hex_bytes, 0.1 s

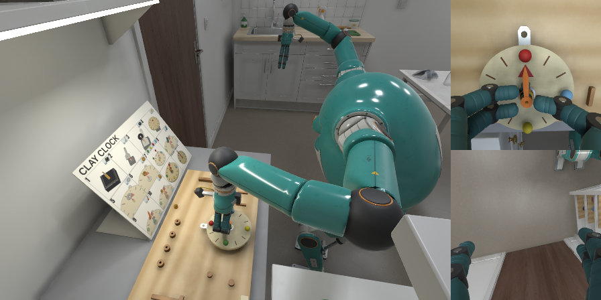R 312 382 1287, 0 100 0, -37 0 -93, 126, tips 0 -75 146, 12 74 147, -12 74 147. L -12 581 407, 1 100 0, 26 0 96, 16, tips 0 17 129, 12 -16 131, -12 -16 131. Base. Camera 645, -2 61 80, 100 3 0

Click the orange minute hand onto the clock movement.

800800800800800800000800800800800800800800800800800800800800800800F66800800800800800800800800800800800800
